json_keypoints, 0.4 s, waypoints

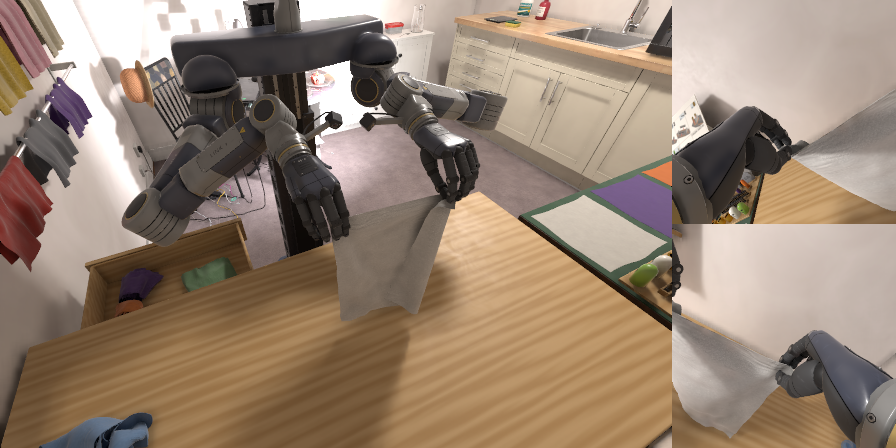R 516 -82 1080, 45 14 -88, 89 0 45, 0, tips 15 42 122, 20 55 125, 4 55 124, -12 51 121, -27 54 109. L 528 134 1092, 55 1 -84, -84 -1 -55, 0, tips 15 -44 121, 20 -58 124, 4 -59 124, -13 -56 122, -27 -58 110. Base. Camera 879 -232 1449, -69 27 -67, 39 92 -3
{"right": {"points": [462.2, -99.0, 1186.1, 507.4, -81.7, 1075.9, 525.2, -81.8, 1085.0], "thumb": [15.0, 41.9, 122.4], "index": [20.4, 55.0, 124.7], "middle": [4.2, 55.2, 124.1], "ring": [-12.4, 51.3, 121.3], "little": [-27.4, 54.1, 109.2]}, "left": {"points": [462.8, 132.9, 1192.7, 520.1, 133.4, 1086.9, 536.9, 133.7, 1097.8], "thumb": [15.4, -43.6, 121.2], "index": [20.5, -57.5, 124.2], "middle": [4.4, -59.2, 124.0], "ring": [-12.7, -56.5, 121.6], "little": [-27.2, -58.1, 109.5]}, "base": [0.0, 0.0, 0.000]}

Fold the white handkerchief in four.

{"right": {"points": [459.7, -98.1, 1193.4, 506.8, -86.6, 1083.2, 524.4, -86.2, 1092.6], "thumb": [16.4, 47.6, 120.4], "index": [20.9, 51.6, 123.1], "middle": [4.1, 55.8, 124.2], "ring": [-12.4, 51.2, 121.3], "little": [-27.3, 54.1, 109.3]}, "left": {"points": [461.7, 133.0, 1189.3, 516.5, 134.6, 1082.1, 534.0, 135.0, 1093.0], "thumb": [16.3, -46.3, 120.3], "index": [20.3, -55.7, 123.6], "middle": [4.4, -59.5, 124.0], "ring": [-12.7, -56.9, 121.6], "little": [-27.2, -58.0, 109.5]}, "base": [-0.1, 0.0, 0.000]}
